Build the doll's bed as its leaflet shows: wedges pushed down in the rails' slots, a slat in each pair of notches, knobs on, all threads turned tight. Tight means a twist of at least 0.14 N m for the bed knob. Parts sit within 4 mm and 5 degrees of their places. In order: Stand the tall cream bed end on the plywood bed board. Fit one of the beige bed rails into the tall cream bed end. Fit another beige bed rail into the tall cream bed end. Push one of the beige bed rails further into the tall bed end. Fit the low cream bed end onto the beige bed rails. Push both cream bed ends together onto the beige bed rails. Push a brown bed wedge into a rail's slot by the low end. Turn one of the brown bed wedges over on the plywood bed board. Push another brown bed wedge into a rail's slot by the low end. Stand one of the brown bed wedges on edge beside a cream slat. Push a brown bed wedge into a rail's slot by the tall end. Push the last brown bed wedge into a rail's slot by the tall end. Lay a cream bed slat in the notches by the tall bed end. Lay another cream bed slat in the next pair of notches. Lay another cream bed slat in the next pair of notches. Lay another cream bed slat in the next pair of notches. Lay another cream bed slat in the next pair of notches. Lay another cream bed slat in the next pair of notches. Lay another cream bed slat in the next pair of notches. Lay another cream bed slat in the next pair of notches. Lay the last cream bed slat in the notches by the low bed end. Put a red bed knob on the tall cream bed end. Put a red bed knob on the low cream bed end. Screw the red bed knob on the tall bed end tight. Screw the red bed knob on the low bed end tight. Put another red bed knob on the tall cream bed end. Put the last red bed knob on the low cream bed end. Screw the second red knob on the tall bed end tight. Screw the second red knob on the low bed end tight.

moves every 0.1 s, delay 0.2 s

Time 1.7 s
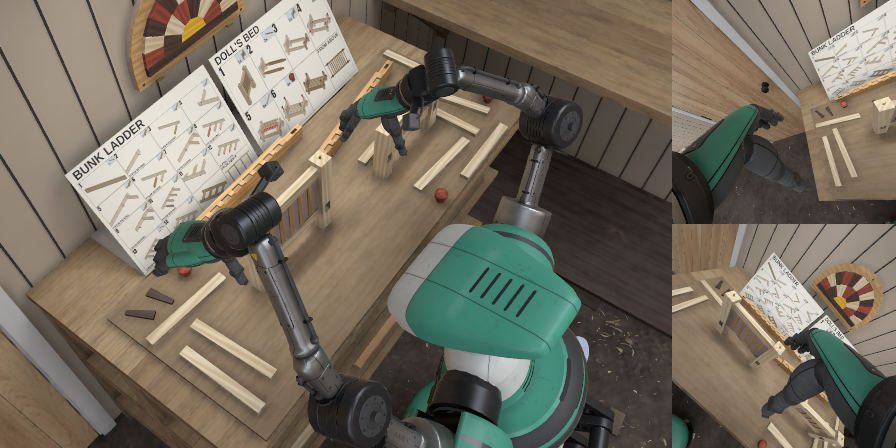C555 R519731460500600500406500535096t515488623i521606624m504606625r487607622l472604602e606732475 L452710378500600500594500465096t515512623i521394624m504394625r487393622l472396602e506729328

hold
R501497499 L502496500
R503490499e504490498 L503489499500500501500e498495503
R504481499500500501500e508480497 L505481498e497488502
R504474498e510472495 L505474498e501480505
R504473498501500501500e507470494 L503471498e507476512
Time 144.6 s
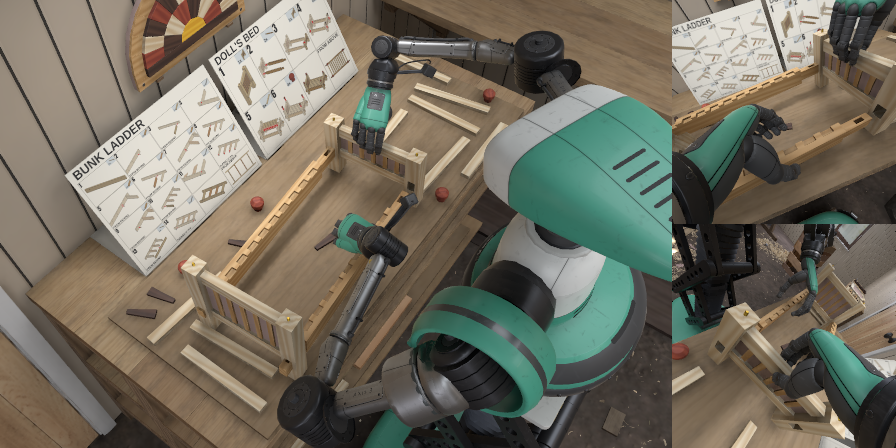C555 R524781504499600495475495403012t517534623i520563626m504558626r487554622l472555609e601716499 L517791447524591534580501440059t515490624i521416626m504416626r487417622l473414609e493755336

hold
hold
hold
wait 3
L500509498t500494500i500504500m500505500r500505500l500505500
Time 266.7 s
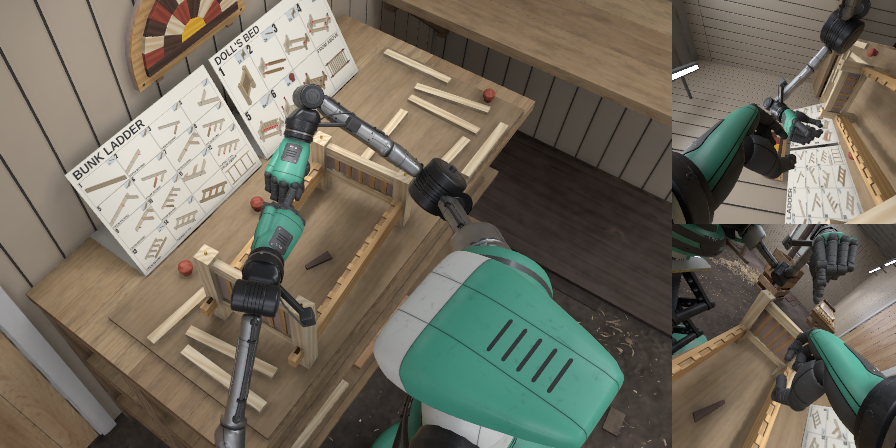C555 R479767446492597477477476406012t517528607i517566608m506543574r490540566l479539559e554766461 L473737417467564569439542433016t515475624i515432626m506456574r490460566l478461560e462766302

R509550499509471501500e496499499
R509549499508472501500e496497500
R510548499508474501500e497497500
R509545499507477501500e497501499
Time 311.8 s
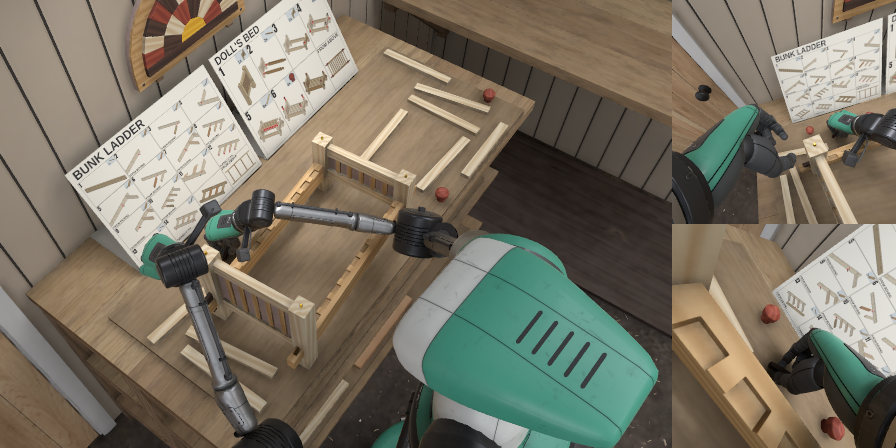C555 R435818454501600510401499517000t515537625i516557626m507544574r490540566l478539559e543781441 L431752407519593530587498451013t515473624i515433625m507456574r490460566l479461560e473759319

Rt502511495i502489495m500500497r500500497l501500497
Rm500500497
Rt502512496i502489496m500500497r500500497
Rm500500497r500500497l500500498
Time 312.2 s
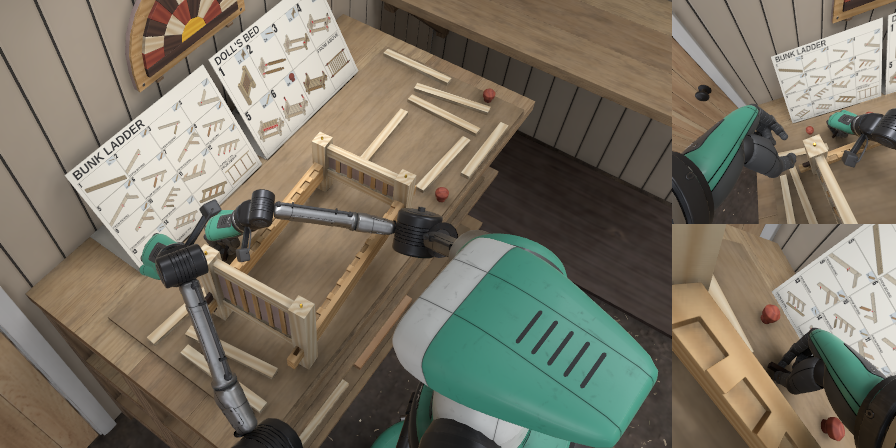C555 R435818454500600510401499517000t515538624i516556625m507544572r490540564l479539558e543781441 L431753407519593530587498451013t515473624i515433625m507456574r490460566l479461560e473759319

Rm500500497l500500498
Rm500500497r500500497l500501498
hold
Rm500500497r500501497l500501498
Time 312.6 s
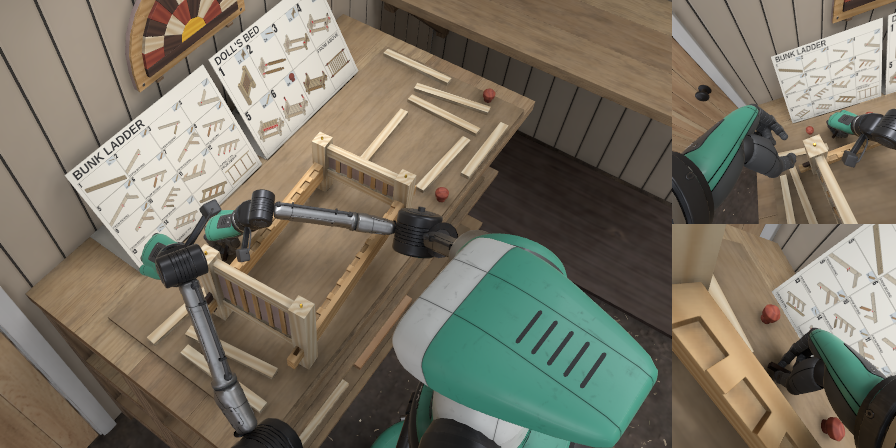C555 R435818454500600510401499517000t515538624i516556625m507544568r490540561l479540555e543781441 L431752407519593530587498451013t515473624i515433625m507456574r490460566l479461560e473759319

hold
hold
Rm500500497r499501498l500501498
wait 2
R501486499501498500500m500501499r500502499 L500499500t500502500i500499500
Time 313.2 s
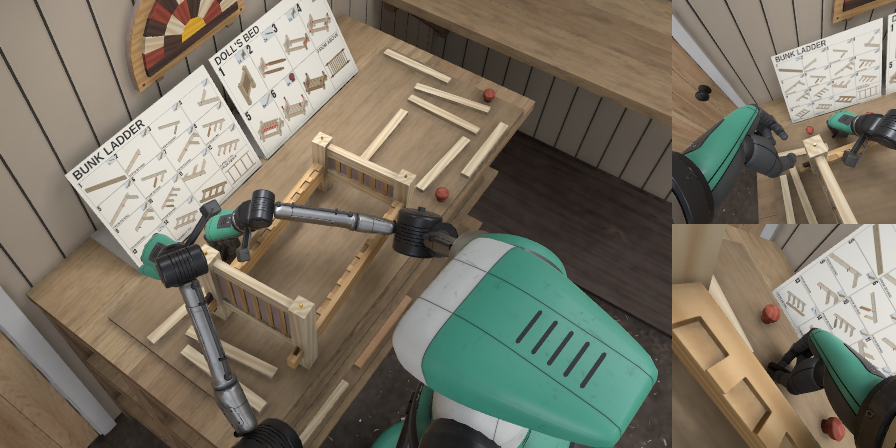C555 R435818454500600510401499517000t515538624i516556625m507544564r490541557l478541552e543781441 L431752407519593530587498451013t515473624i515433625m507456574r490460566l479461560e473759319

R502471497502495501500 Le497497496
R504459492503487503500
R507457486504478505500 Le496497495
R508457485504474506500e513488515 L501500499
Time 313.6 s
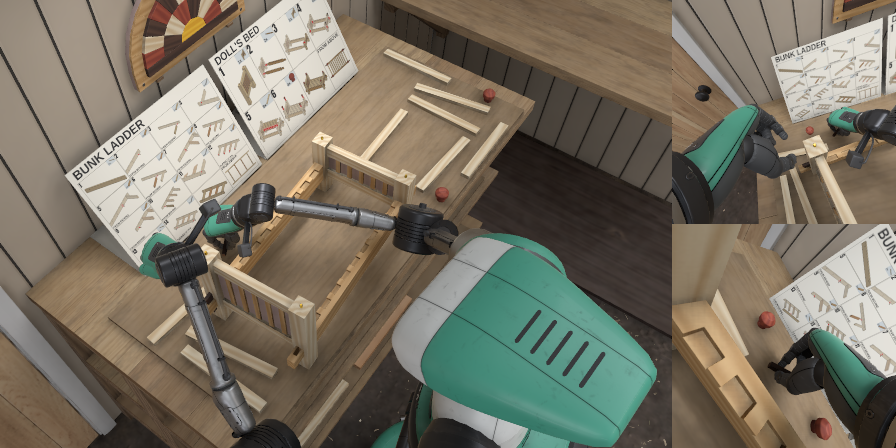C555 R436811453499599512401497511000t515538624i516556625m507545562r490543556l478542551e543780443 L431752407519593530587498451015t515475624i515432625m507456574r490460566l479461560e473759319

R509459485504473506500
R509459484504472507500
R509460484505471507500
R509460484505472506500
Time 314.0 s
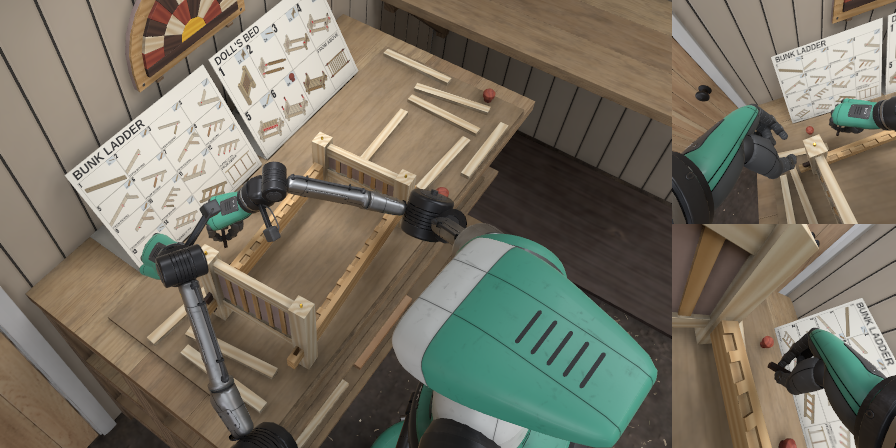C555 R439793447484598515404489473000t515538624i516556625m507545562r490543556l478542551e548775449 L431752407519593530587498451016t515475624i515432625m507456574r490460566l479461560e472758318

R509460485504472506500 L500499499501501499500
R508460485504472507500 L499497497505504495500e496499492
R508460485504472507500 L498494493509508491500e493499485
R509461484505472506500 L497491489513513488500e491498479
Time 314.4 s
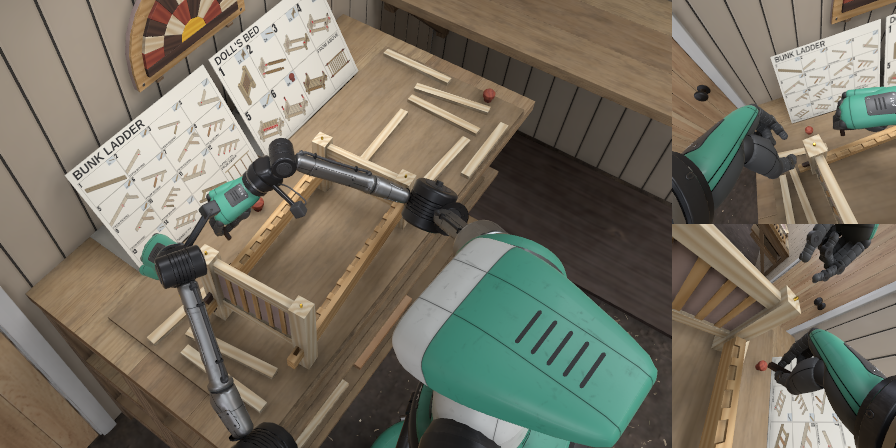C555 R442776440469594513425484436000t515538624i516556625m507545562r490543556l478542551e549770452 L431752407521593531586498450016t515475624i515432625m507456574r490460566l479461560e472758317

R509463483505471506500 L498489487516515485500e490496476
R510467481505472507500 L498488487518516483500e491495478
R511472478504472507500 L498488488518516482500e496498489
R513479475504472506500 L498488489518516483500
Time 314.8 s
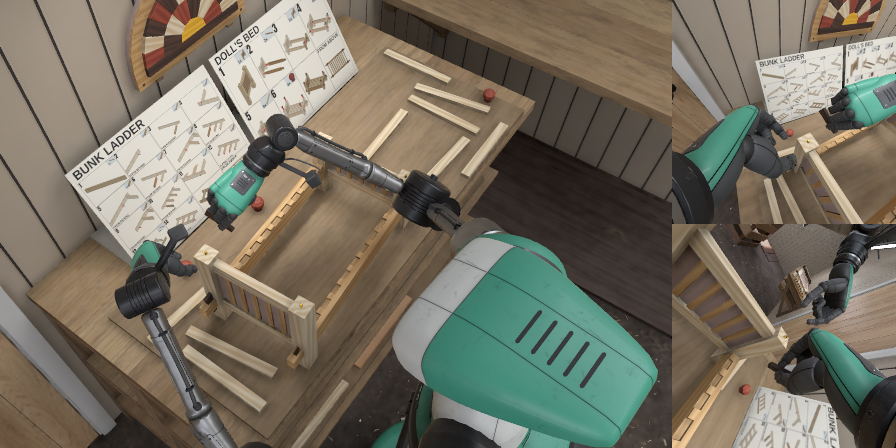C555 R446759433456590504460484410000t515538624i516556625m507545562r490543556l478542551e544765452 L431748403544579542574494433016t515475624i515432625m507456574r490460566l479461560e468757309

R514483474505473506500 L499489490518517483500
R515489472505474506500 L500491491517516484500
R514493471504475505500 L503492493515514485500
R513496472503478504500 L513498499511511489500
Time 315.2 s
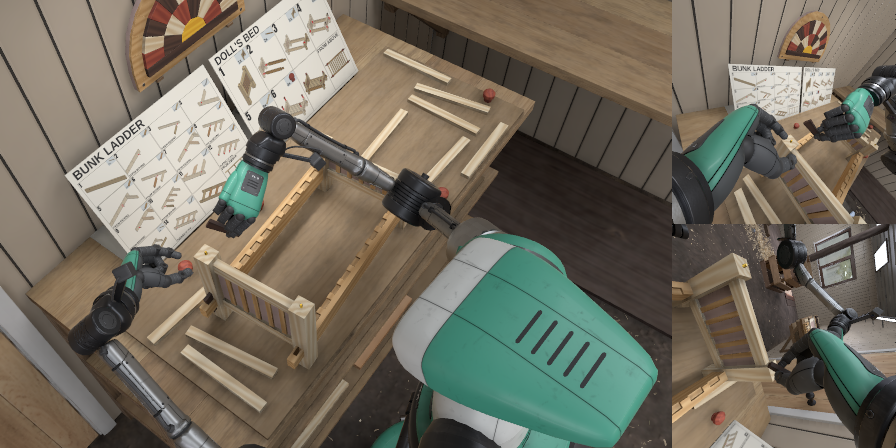C555 R451751422448585491500490401000t515538624i516556625m507545562r490543556l478542551e539762450 L432742398572553545554498416016t515475624i515432625m507456574r490460566l479461560e468756308

R512499476503482504500 L522504505508508493500
R511500480503485503500 L524507508504504496500
R508500484502488502500 L521507508
R504500491 L512504505
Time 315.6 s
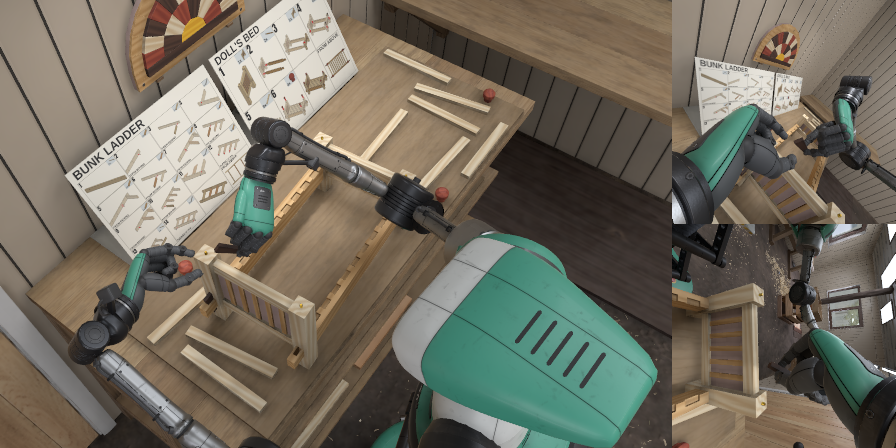C555 R457749410447582479531496405000t515538624i516556625m507545562r490543556l478542551e535762448 L438742399585535540541504409016t515475624i515432625m507456574r490460566l479461560e470759312

R501500497500498500500 L504502502
hold
hold
R501500500
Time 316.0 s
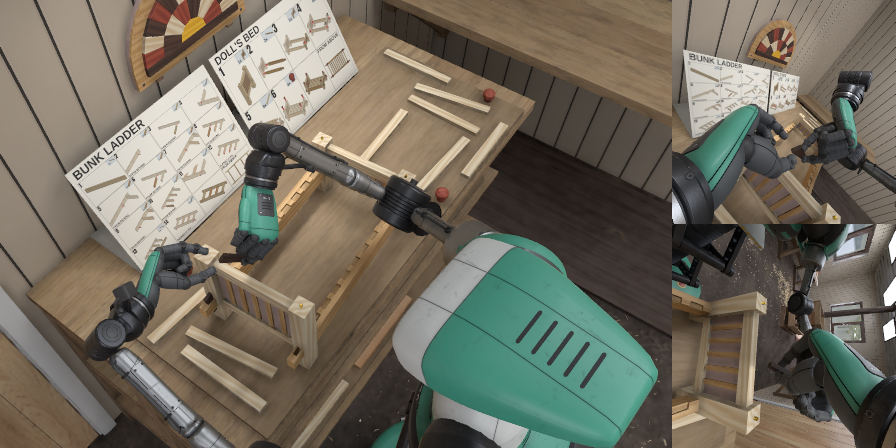C555 R459749407447581476539498408000t515538624i516556625m507545562r490543556l478542551e534762446 L443743400585534540541504409016t515475624i515432625m507456574r490460566l479461560e472764312

hold
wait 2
L503500501t500495500i500504500
L506501503
L511504505501501500500i500504500
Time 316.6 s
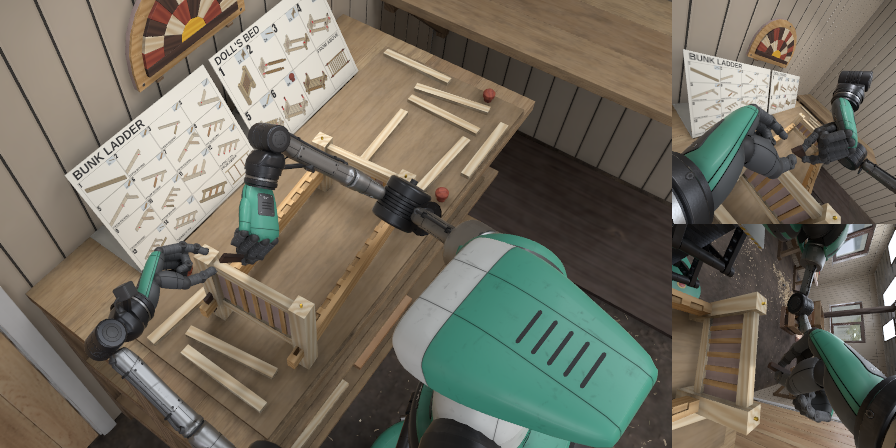C555 R459749407447582476539498408000t515538624i516556625m507545562r490543556l478542551e534762446 L443743400585534540541504409016t515475624i515432625m507456574r490460566l479461560e472764312

L515505506501502500500t500496500i500504500e502508498
L513504505i500504500e500505495
L508502503500501499500t500497500i500505500e499502496
Lt500497500i501505500e499500498
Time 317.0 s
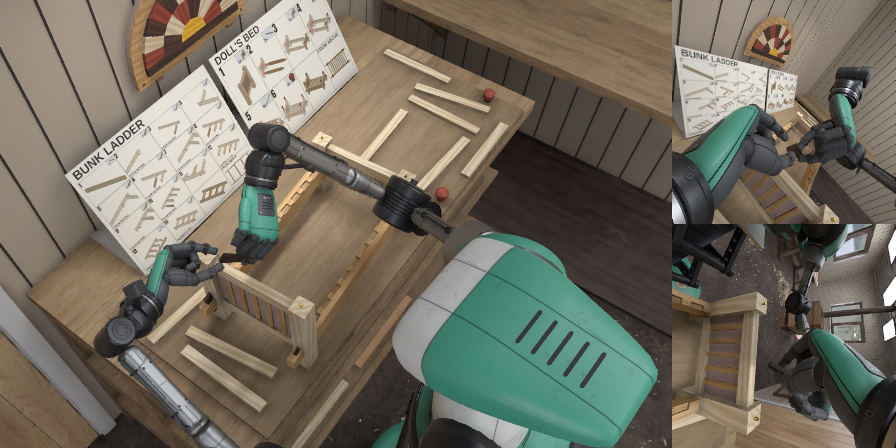C555 R459749407447582476539498408000t515538624i516556625m507545562r490543556l478542551e534762446 L447745402586534539540505408008t515470624i515436625m507456574r490460566l479461560e473767312

Lt500496500i501505500
L500500500i501505500
L500500500t500496500i500505500
Lt499500500
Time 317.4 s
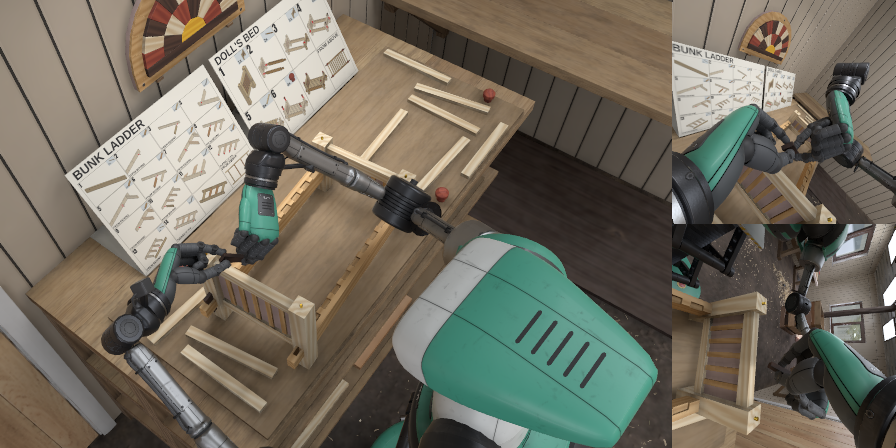C555 R459749407447582476539498408000t515538624i516556625m507545562r490543556l478542551e534762446 L449745403586533538539505408002t515466624i516442625m507456574r490460566l479461560e472767310

Lt500497499i500504498l500500499
Rt502510497 Lt501492497i502508496m500500497r500499498l500500498
Lt502488496i502510496r500500497l501500497
Lt501489496m500500497r500500497
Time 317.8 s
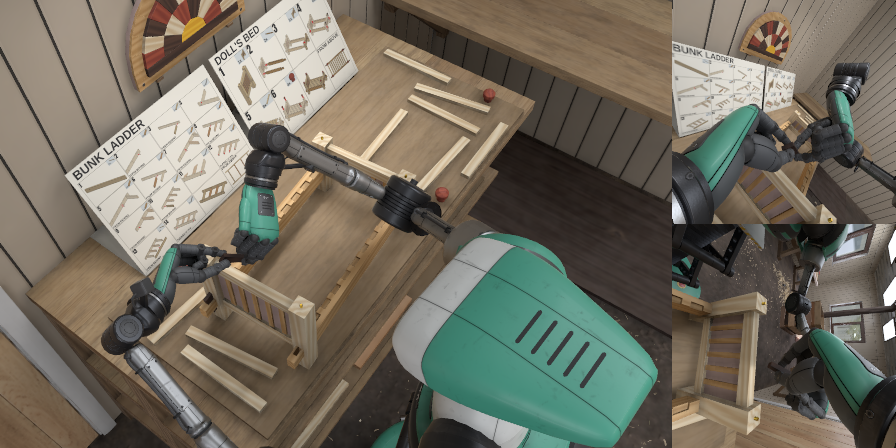C555 R459749407447582476539498408000t515538624i516556625m507545562r490543556l478542551e534762446 L449745403586533538539505408000t515466625i516445626m507456574r490460566l479461560e472767310

Lm500500497r500500497l501499497
Lm500500497r500500497
Lt501490497m500500497r500500497l500500498
Rt502508497i501492497 Lm500500497r500500497l500500498
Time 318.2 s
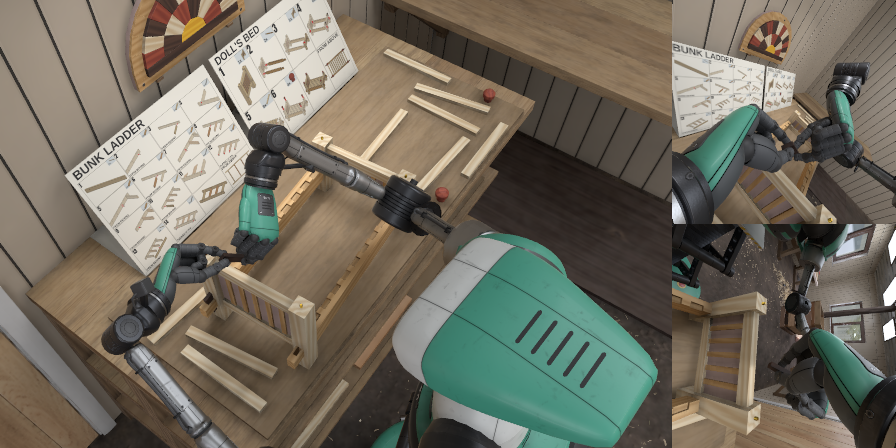C555 R459749407447582476539498408000t515538624i516556625m507545562r490543556l478542551e534762446 L449745403586533538539505408000t515464624i517445625m507456570r490460563l479461557e473768310

R500499500t500503499i500497499
Rt500499500i500501500 Lm500500497r500499497l500499498
R501499500t500499500i500501500
R502497500t500498500i500502500 Lm500500497l500499498
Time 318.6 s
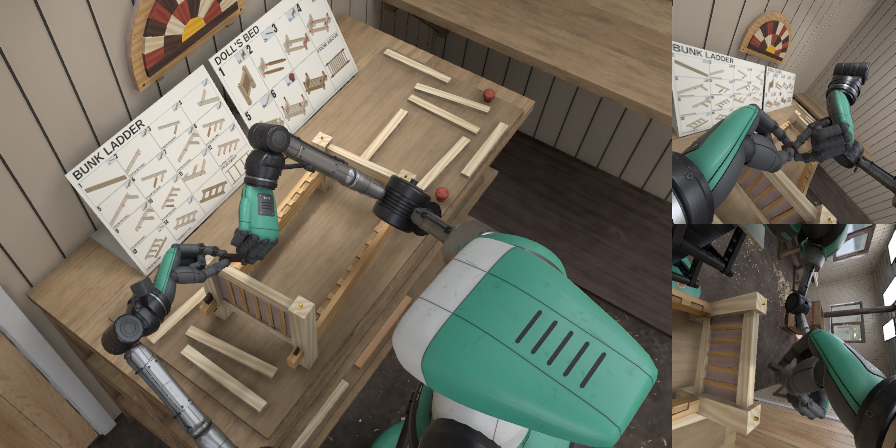C555 R459749407447582476539498408000t515538624i516556625m507545562r490543556l478542551e534762446 L449745403586533538539505408000t515464624i517445625m507456567r490460559l479460554e473768310

R508488503t500497500i500502500e504493506
R513479506t500494500i499506500m500500502r500499501l500499501e509485512 L500498499499500501500m500499498r499499499l500499499
R515478507t500493500i499506500r500499502e509485511 L498486492495497502500
R513481505m500499507r500498506l501498505e505490506 L496474483490495503500e486481481
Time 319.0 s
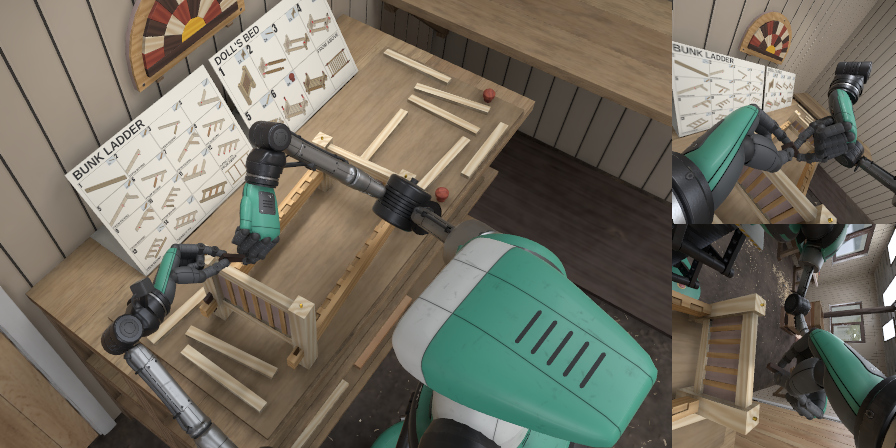C555 R460747407448582476539498408002t515535624i516559625m507545562r490543556l478542551e534761447 L449745403586533538539505408000t515464624i517445625m507456564r491459557l479459552e472768310

R507489502m499498508r500499504l501499504 L491469474484492505500r500498499e482471474
R502496500i500501500l501498504 L486475469480489506500e484469475
Rm499501503r500498503l501499503 L488502473479488506500
Rm500500502r500498503 L494531481479489506500
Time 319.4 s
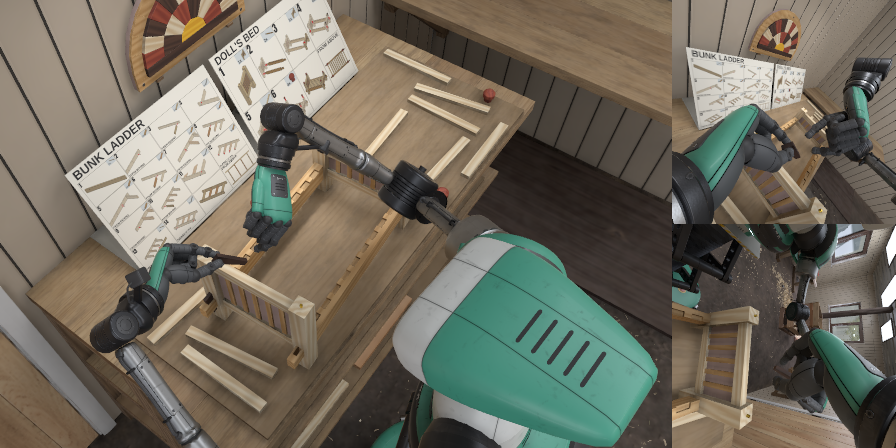C555 R465740410447582476539498408010t514529624i515565625m507544569r490541560l479540555e536756451 L447737397582543539546494411000t515464624i517445625m507455563r490458556l478459551e468760304

Rm500500502r500499503l500500502 L508546487480490505500
Rm500500502r500500502 L522546490481490505500
Rm500500502l500500501 L532545492482491506500
Rr500501502l500500501 L537541492483492505500
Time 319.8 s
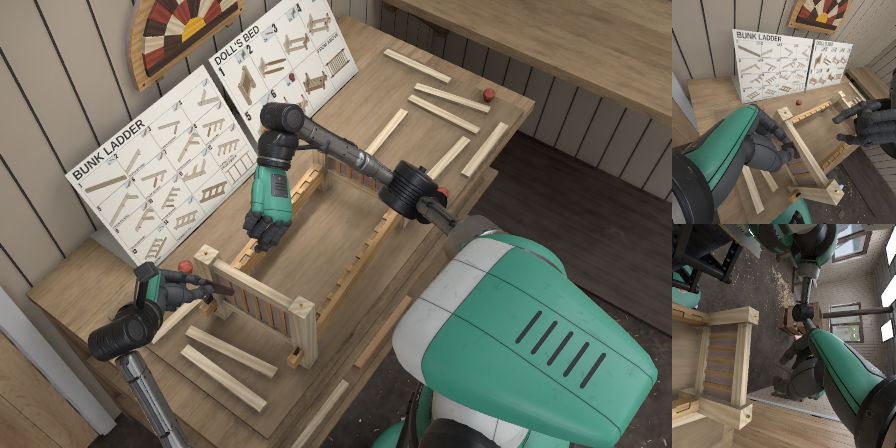C555 R465740410448582476539498408011t515529624i515565625m506543572r490539564l479539558e537756451 L444746388571561537562473426000t515464624i517445625m507455563r490457556l478459551e466759294

L537538493484492504500
L535536494485493504500
L529533496488495503500
L524529497492497502500
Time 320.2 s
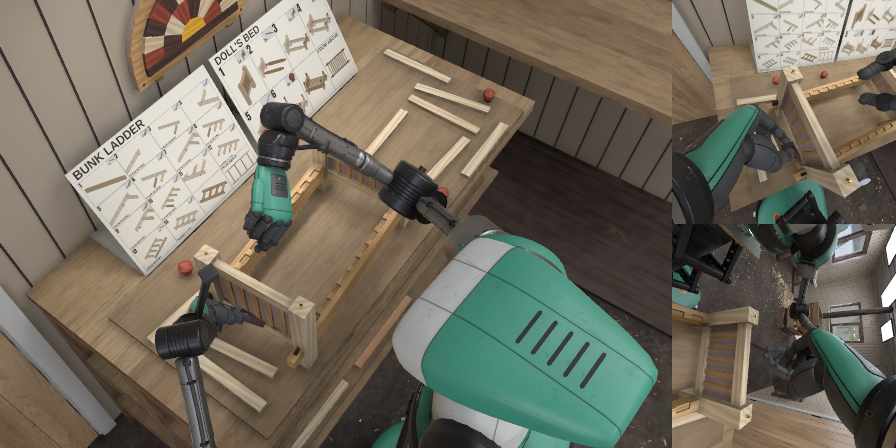C555 R465740410448582476539498408011t515529624i515565625m506543574r490540566l479539559e536756451 L459765384561574529573461444000t515464624i517445625m507455563r490457556l478459551e468766286

L518524498496498501500
L513520499e503507494
L507511500
hold
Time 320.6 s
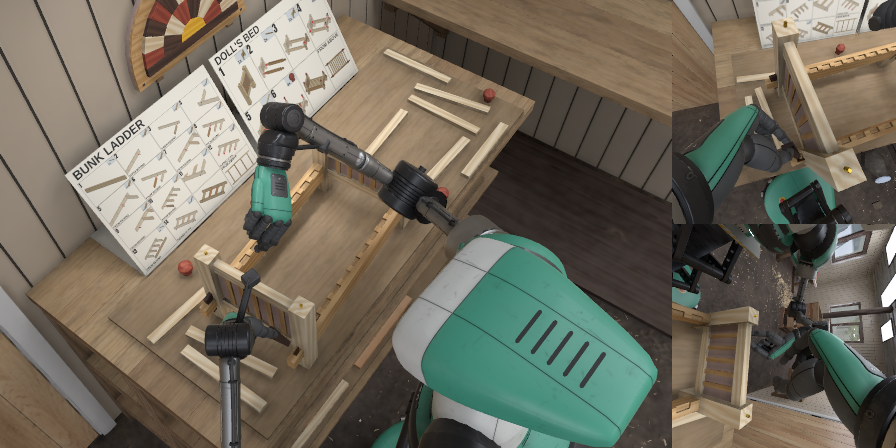C555 R465740410448582476539498408011t515529624i515565625m506543574r490540566l478539559e536756451 L469779383557579523578457454000t515464624i517445625m507455563r490457556l478459551e469770284

R500499500 L501500500
hold
hold
hold
L500500500499500501500t502488496i502512495
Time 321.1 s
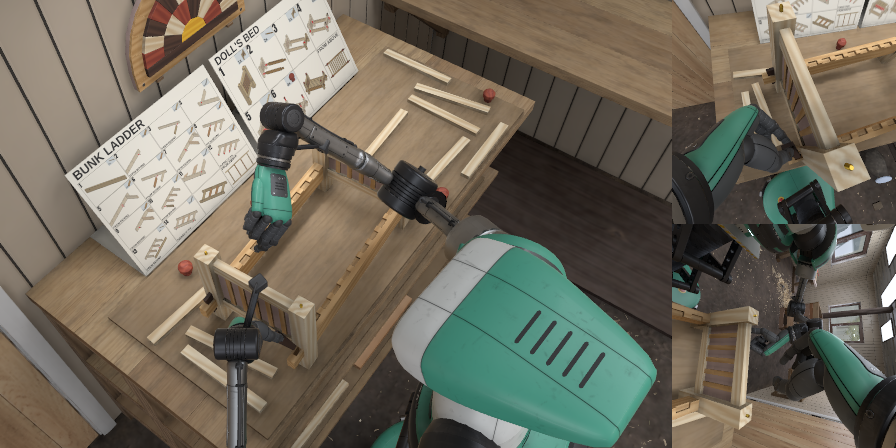C555 R465740410447582476539498408011t515529624i515565625m506543574r490540566l478539559e536756451 L471782383557579523578457454000t515464624i517445625m507455563r490457556l478459551e470771283

L502502500498499502500i502513495
L504503500497498502500t503487496
L504504500
L504504500498500501500
L503505500
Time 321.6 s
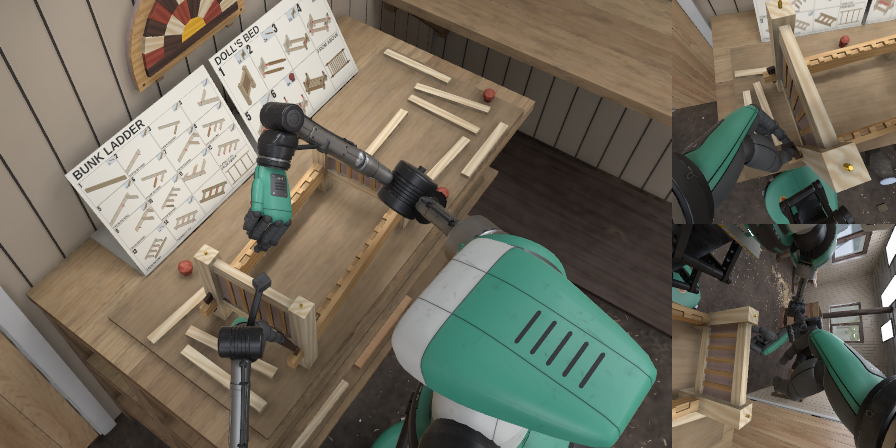C555 R465740410448582476539498408011t515529624i515565625m506543574r490540566l478539559e536756451 L472783383555581522579458456000t515464624i517446625m507455563r490457556l478459551e470770284

L503504500
L502504499
L502503499
L501502499
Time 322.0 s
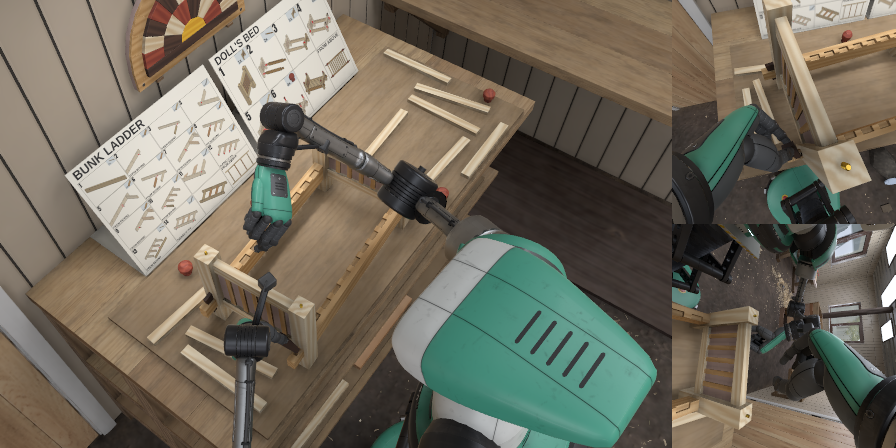C555 R465740410448582476539498408011t515529624i515565625m506543574r490540566l478539559e536756451 L473785383554582520580458457000t516463624i517446625m507455563r490457556l478459551e470771284

L501502499
L501502499
L500500500
hold
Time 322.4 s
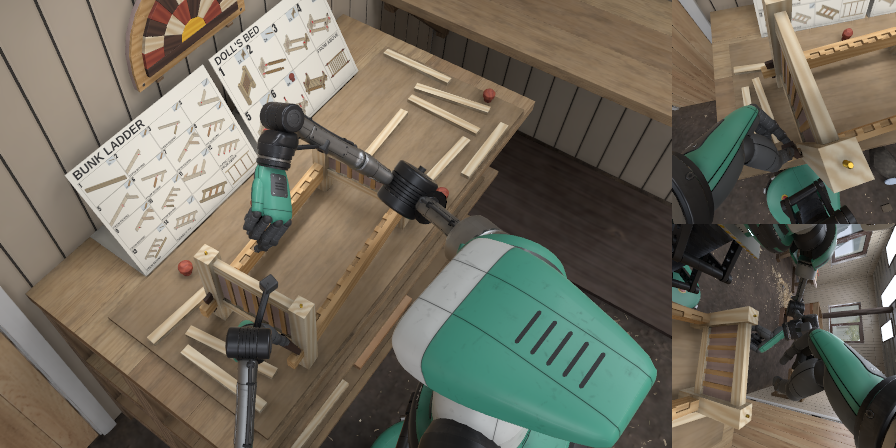C555 R465740410448582476539498408011t515529624i515565625m506543574r490540566l478539559e536756451 L473786382554582520580458457000t516463624i517446625m507455563r490457556l478459551e470772283

hold
L501499500
hold
hold
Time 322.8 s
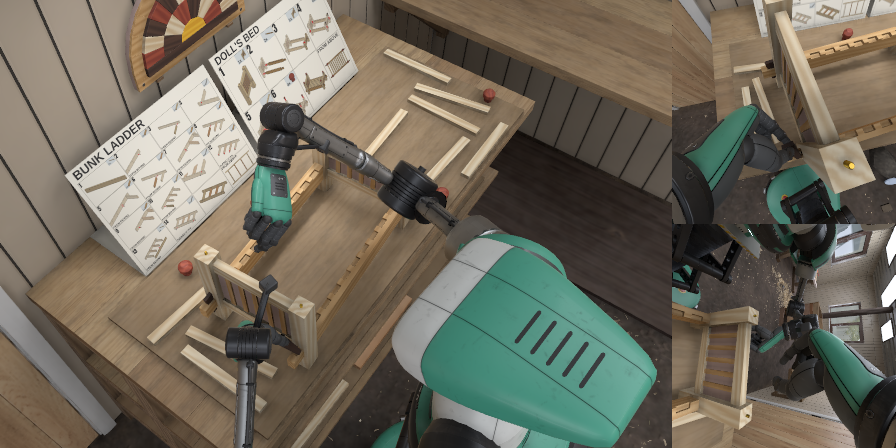C555 R465740410448582476539498408011t515529624i515565625m506543574r490540566l478539559e536756451 L473786382554581520580458457000t516463624i517446625m507455563r490457556l478459551e470772283

L500500501
L499501502
L499501502500500502500
L499501501500500503500
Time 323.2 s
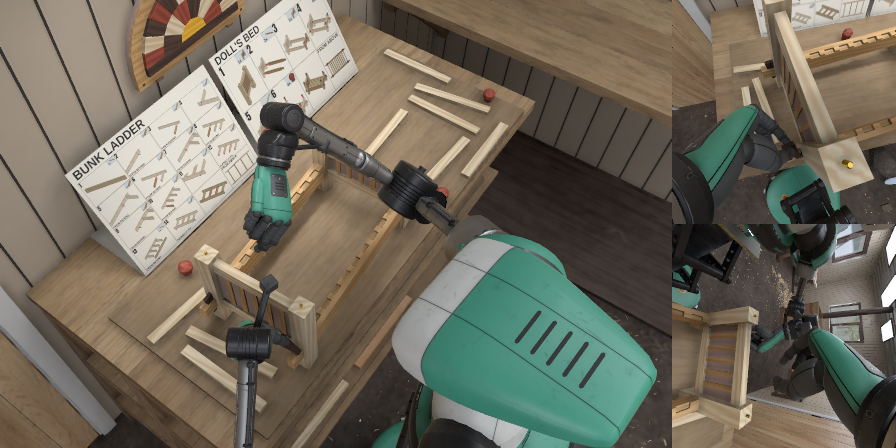C555 R465740410448582476539498408011t515529624i515565625m506543574r490540566l478539559e536756451 L473786382554581520580458457000t516463624i517446625m507455563r490457556l478459551e470772283

L502499500502501507500
L506498499505501511500
L509497497506501514500t501487496i502514495
L510498495506501515500
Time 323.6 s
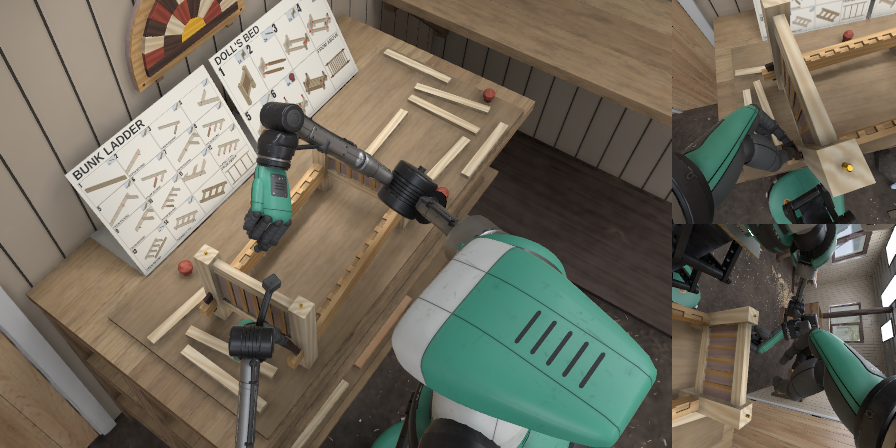C555 R465740410448582476539498408011t515529624i515565625m506543574r490540566l478539559e536756451 L473786383550584521581462456000t516463624i517445625m507455563r490457556l478459551e470771283

L511500495506501515500
L512501496506500515500
L512502496506500513500
L510503497504500511500
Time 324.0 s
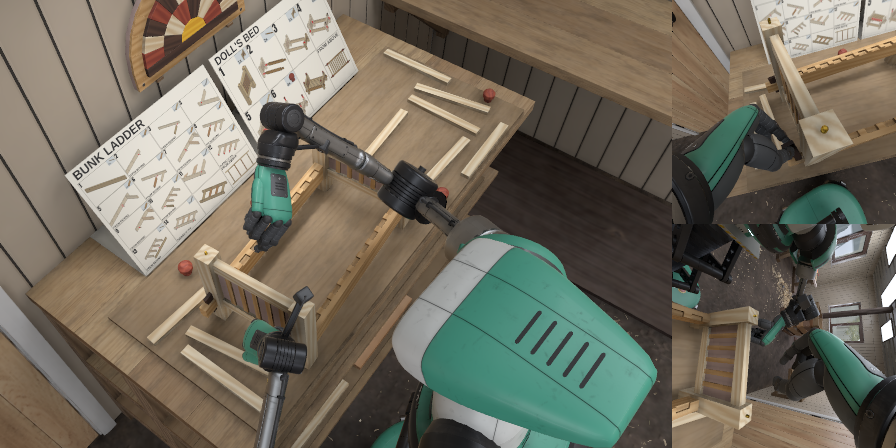C555 R465740410448582476539498408011t515529624i515565625m506543574r490540566l478539559e536756451 L476785382531591528587485452000t516463624i517445626m507455563r490457556l478459551e471772278

L506503498502500507500
hold
Lt500488496i502515494
hold
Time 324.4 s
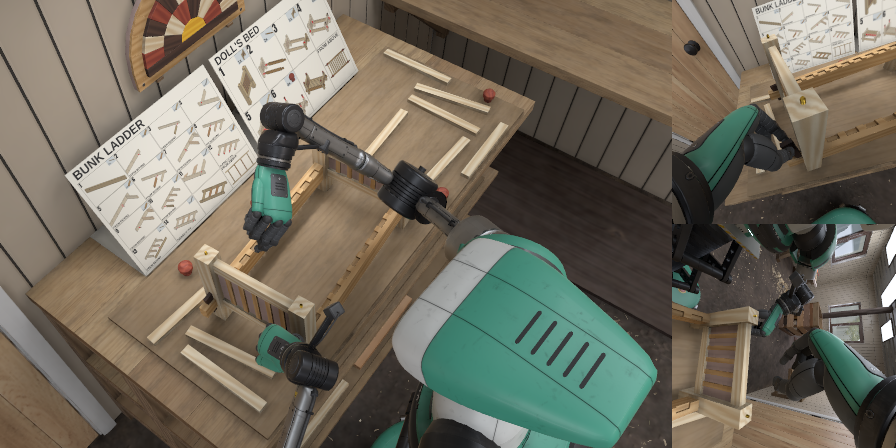C555 R465740410448582476539498408011t515529624i515565625m506543574r490540566l478539559e536756451 L479785381516593534588502452000t516463624i517445626m507455563r490457556l478459551e472774275

hold
L501501499501501499500
L501500499502501499500
L501499499
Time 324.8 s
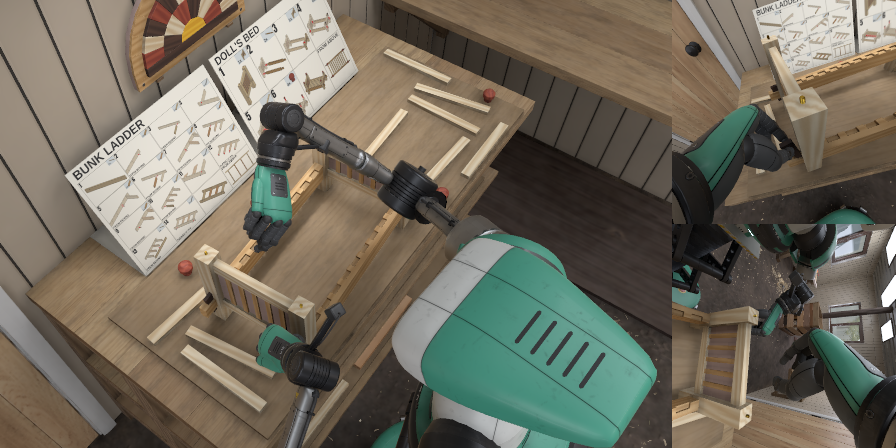C555 R465740410448582476539498408011t515529624i515565625m506543574r490540566l478539559e536756451 L479785381516593534588502452000t516463624i516445626m507455563r490457556l478459551e472774275

L500498499
L500494500
L500491500
L500490500
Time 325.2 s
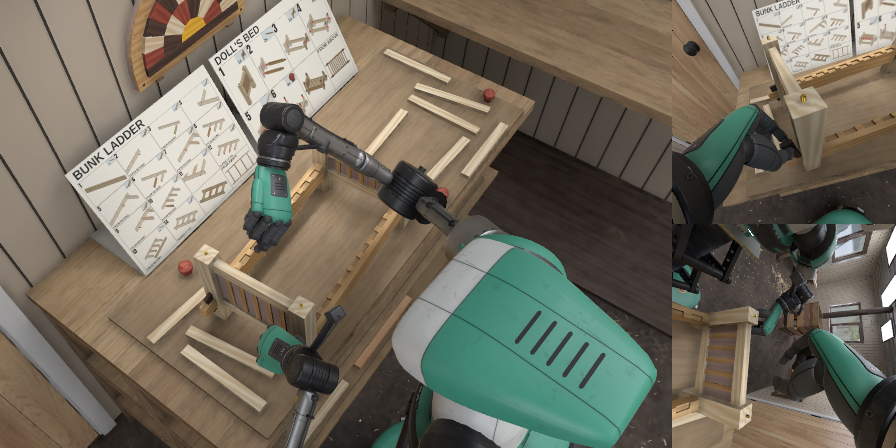C555 R465740410448582476539498408011t515529624i515565625m506543574r490540566l478539559e536756451 L480785380517592536587503451000t516463624i516445626m507455563r490457556l478459551e473774274

L500490500
L500493500
hold
L499499501499500498500
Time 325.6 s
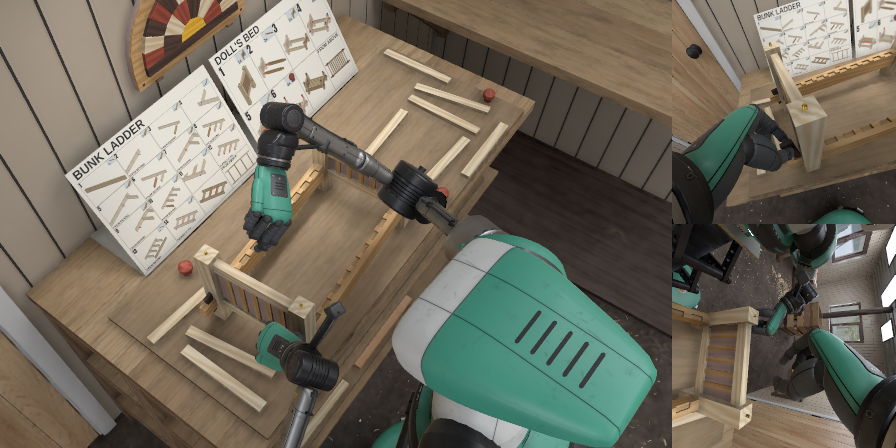C555 R465740410447582476539498408011t515529624i515565625m506543574r490540566l478539559e536756451 L480781380517592536587503451000t515463624i516445626m507455563r490457556l478459551e472773275

L496499501498499494500
L489500503496499487500
L484501504493499480500
L482500504492499477500e495493513
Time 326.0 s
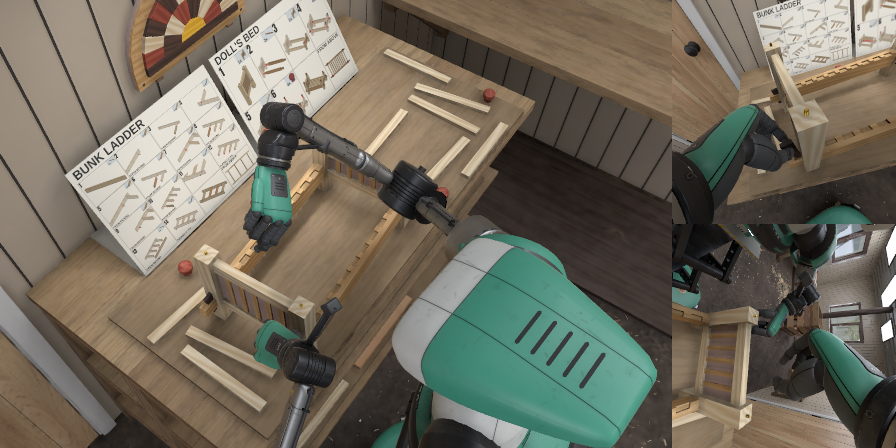C555 R465740410447582476539498408011t515529624i515565625m506543574r490540566l478539559e536756451 L479780381521592535588498452000t515463624i516445626m507455563r490457556l478459551e471772276

L483500504492499478500
L488499503495499484500
L494500501497500491500
hold
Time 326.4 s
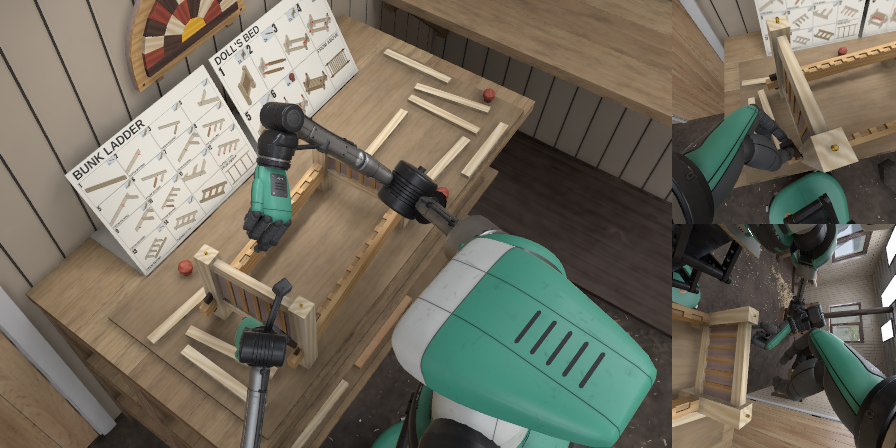C555 R465740410448582476539498408011t515529624i515565625m506543574r490540566l478539559e536756451 L473781382548584525583466455000t515463624i516445626m507455563r490457556l478459551e470770281

L499500500
hold
hold
hold
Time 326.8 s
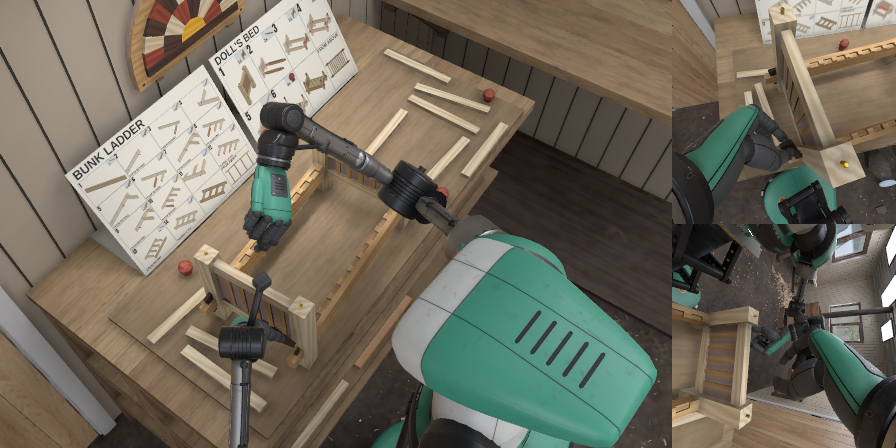C555 R465740410447582476539498408011t515529624i515565625m506543574r490540566l478539559e536756451 L471781382555580523580458456000t515463624i516445626m507455563r490457556l478459551e469770283

L501501500
L502503500499501502500
L502504500499501503500
L502504501499501503500
L502505501498501503500
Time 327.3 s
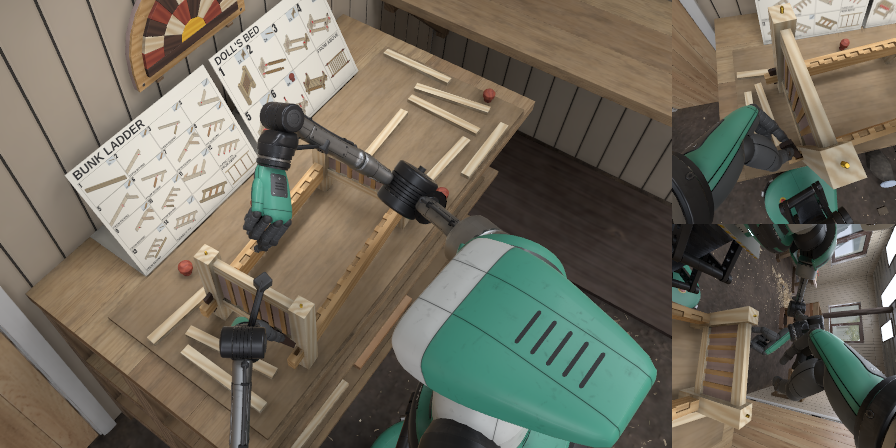C555 R465740410448582476539498408011t515529624i515565625m506543574r490540566l478539559e536756451 L472781382554581523580459456000t515463624i516446626m507455563r490457556l478459551e469770283

L503505501498502504500
L503505500
L503504500499501502500
L503505500
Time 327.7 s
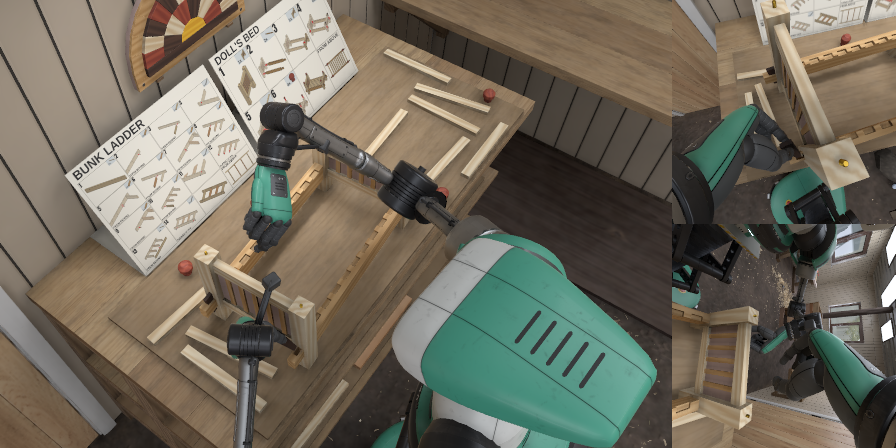C555 R465740410448582476539498408011t515529624i515565625m506543574r490540566l478539559e536756451 L472784383550584520581462455000t515463624i516446626m507455563r490457556l478459551e469770284

L503504500
L502504500499500500500
L501503499
L501503499
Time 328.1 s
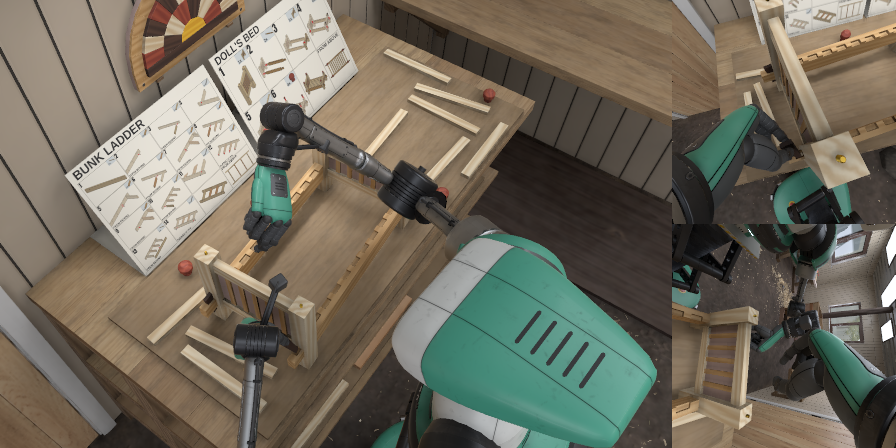C555 R465740410448582476539498408011t515529624i515565625m506543574r490540566l478539559e536756451 L474786383549585518581463455000t515463624i516446626m507455563r490457556l478459551e470771284

L502502499
L502502499
L501502499
L501503499
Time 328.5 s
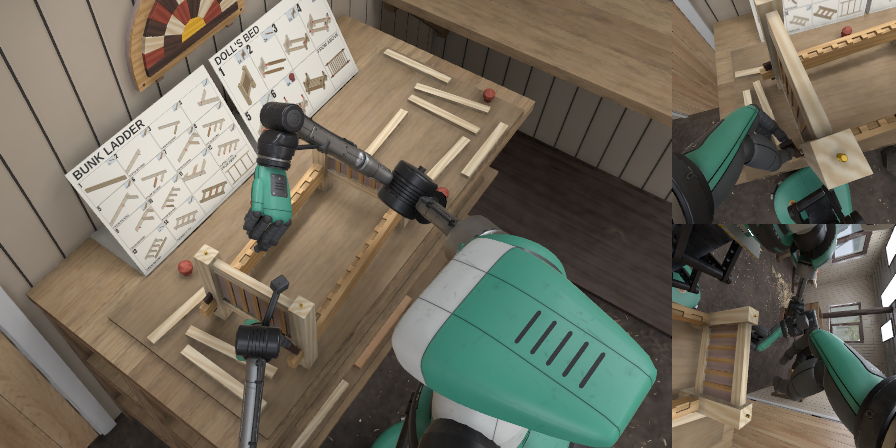C555 R465740410448582476539498408011t515529624i515565625m506543574r490540566l478539559e536756451 L474787382549585518581463455000t515463624i516446626m507455563r490457556l478459551e470771284

L500499500
hold
hold
hold
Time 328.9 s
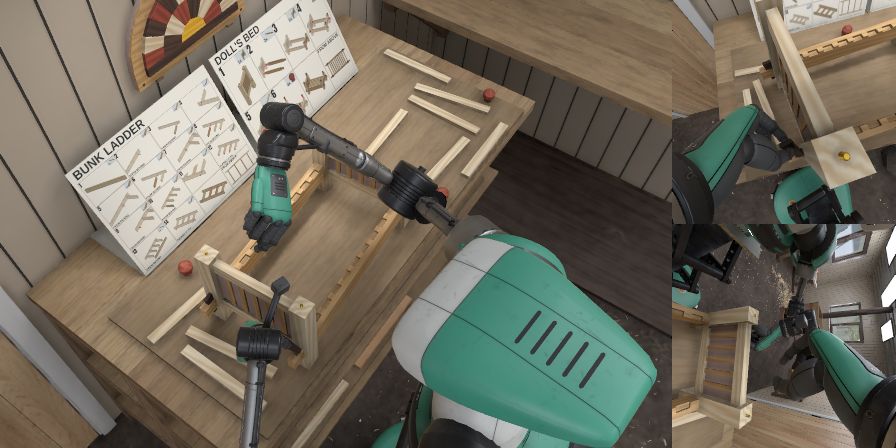C555 R465740410448582476539498408011t515529624i515565625m506543574r490540566l478539559e536756451 L474788382549585518581463455000t515463624i516446626m507455563r490457556l478459551e470771283

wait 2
L499501501501501500500
L498502502
L498501502501500501500
L499500502501500503500
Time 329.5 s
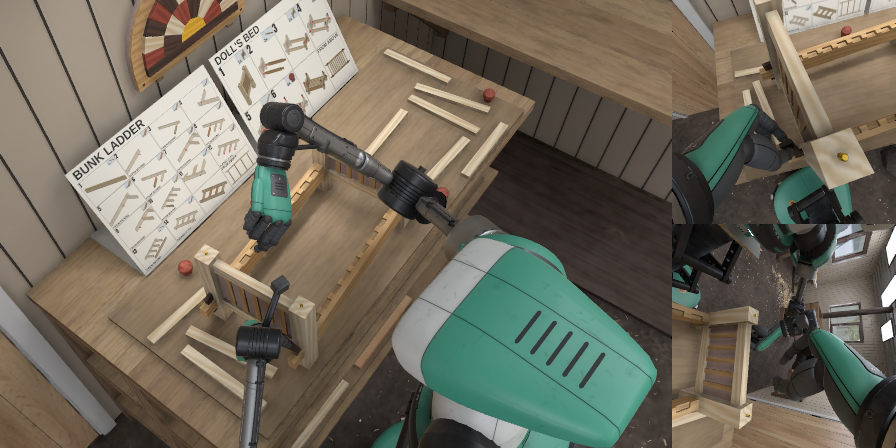C555 R465740410447582476539498408011t515529624i515565625m506543574r490540566l478539559e536756451 L474787382549585518581463454000t515463624i516446626m507455563r490457556l478459551e470771283

L502499500502501507500
L505498499504501512500
L508498497506500514500
L509498497507500515500
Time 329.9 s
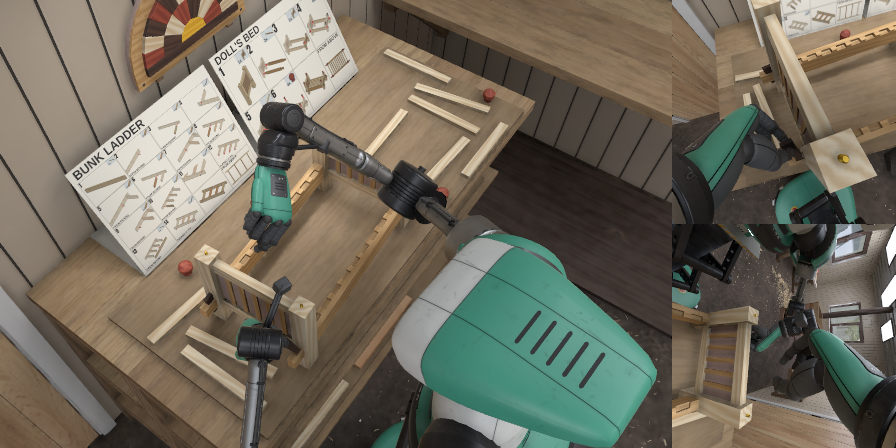C555 R465740410448582476539498408011t515529624i515565625m506543574r490540566l478539559e536756451 L474788383545587519582468453000t515463624i516446626m507455563r490457556l478459551e470771283

L509499496506501515500
L511500496506501515500
L511502496506500514500
L510503497504500511500
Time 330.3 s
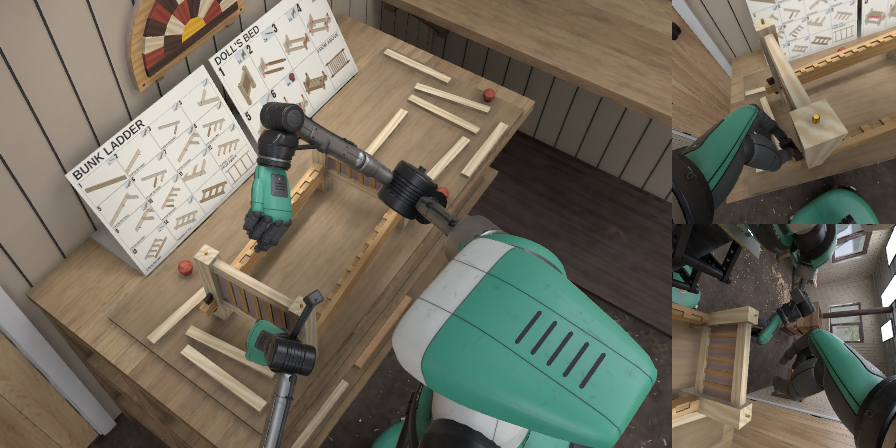C555 R465740410447582476539498408011t515529624i515565625m506543574r490540566l478539559e536756451 L476787382525593527586491451000t515463624i516446626m507455563r490457556l478459551e471772278

L505502498502500506500
hold
hold
hold
